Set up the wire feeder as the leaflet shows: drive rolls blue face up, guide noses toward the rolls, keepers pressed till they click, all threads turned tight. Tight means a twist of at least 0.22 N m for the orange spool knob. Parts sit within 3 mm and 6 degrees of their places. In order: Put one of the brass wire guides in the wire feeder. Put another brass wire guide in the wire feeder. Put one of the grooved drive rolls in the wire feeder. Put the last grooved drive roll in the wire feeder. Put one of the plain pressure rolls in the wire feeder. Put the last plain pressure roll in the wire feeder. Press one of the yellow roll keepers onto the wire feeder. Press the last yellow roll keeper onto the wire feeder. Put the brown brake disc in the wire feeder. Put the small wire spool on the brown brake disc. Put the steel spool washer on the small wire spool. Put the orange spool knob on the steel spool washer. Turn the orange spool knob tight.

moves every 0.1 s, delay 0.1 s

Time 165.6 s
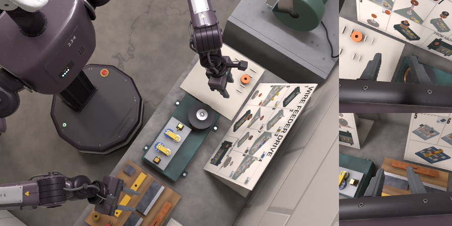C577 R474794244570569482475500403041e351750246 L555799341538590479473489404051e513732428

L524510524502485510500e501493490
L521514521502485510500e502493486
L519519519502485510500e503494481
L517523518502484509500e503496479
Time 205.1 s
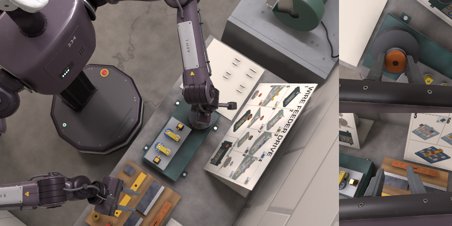C577 R474794243570569482475500403041e351750246 L531817321500600500467501406037e509719388

L499500502500548500500e501504498
L499500502500548500500
L499500502500548500500e500502497
L499500502500548500500e501504498
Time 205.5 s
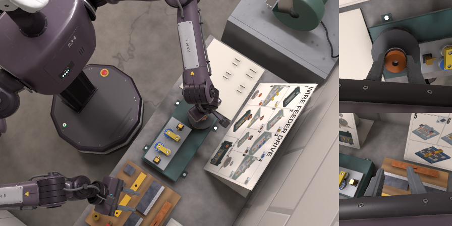C577 R474794243570569482475500403041e351750246 L531817321501600500412501453037e509719388

L499500502500549500500e500502497
L499500502500547501500e500503497
L499499502500539501500
L499499502500532500500e499500496
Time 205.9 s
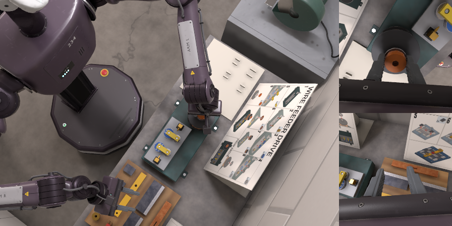C577 R474794243570569482475500403041e351750246 L531817321500600500401501513037e509719389

L499499502500529500500e501504497
L499499502500528500500
L500499502500528500500
L499499502500528500500e499501495
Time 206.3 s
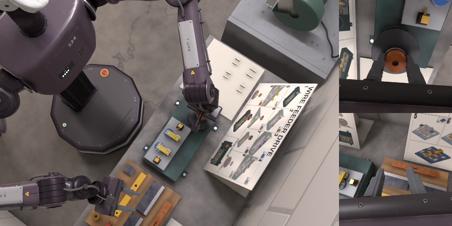C577 R474794243570569482475500403041e351750246 L531817322500600500419500558037e509719389

L499499501500529500500e501505496
L499500501500527500500
L499499501500517500500
hold
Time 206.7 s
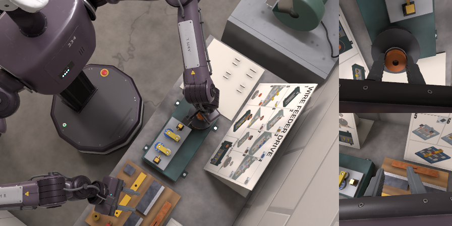C577 R474794243570569482475500403041e351750246 L531817321500600500442500581036e509719389

hold
L499499502500503500510
L499499502500503500509
hold
hold
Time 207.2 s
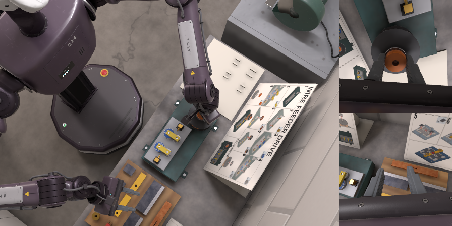C577 R474794243570569482475500403041e351750246 L531817321500600500443500582036e509719389

L500500502500501500500
L500500501
hold
hold
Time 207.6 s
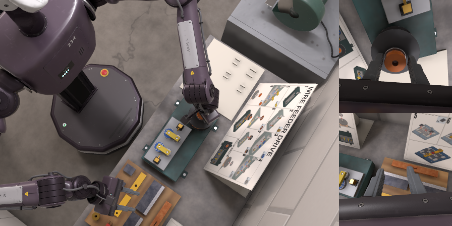C577 R474794243570569482475500403041e351750246 L531817321500600500445500583045e509719388

hold
L499491502
L499482503
L495476506496500497500
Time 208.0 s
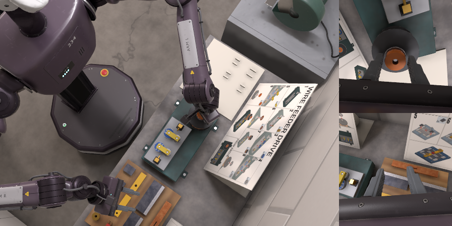C577 R474794243570569482475500403041e351750246 L531815321500600500445500583045e509718389

L491474509493500493500
L489475513491500490500
L487479515489500489500
L485482515488500488500
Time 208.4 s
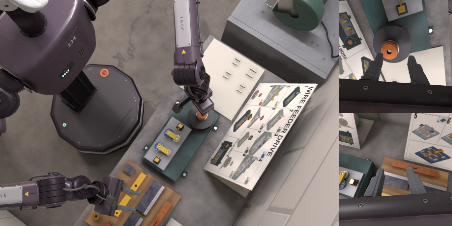C577 R474794243570569482475500403041e351750246 L527804325512599489446516583045e509712401

L484483515489500488500
L485485514490500490500
L487488513491500491500
L490491510493500493500
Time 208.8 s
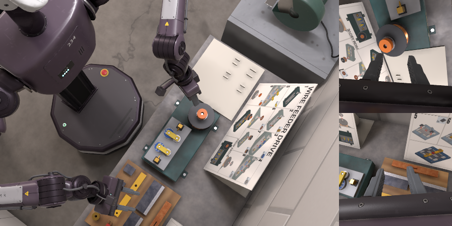C577 R474794243570569482475500403041e351750246 L520797332530591471451541577045e507710422

L493494507495500496500
L496497504498500498500
hold
L500499501
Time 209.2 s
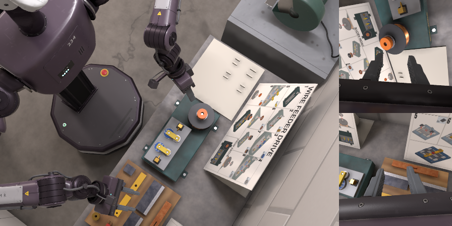C577 R474794244570569482475500403041e351750246 L518795334534588467453546575045e506711426

hold
hold
hold
hold
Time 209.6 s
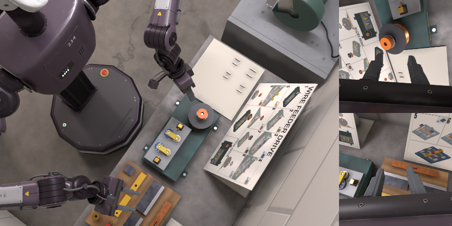C577 R474794243570569482475500403041e351750246 L518795334534588467453546576045e506711426

hold
hold
hold
hold
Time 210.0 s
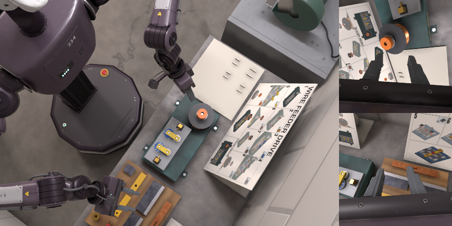C577 R474794243570569482475500403041e351750246 L518795334533588467453546576045e506711426

done
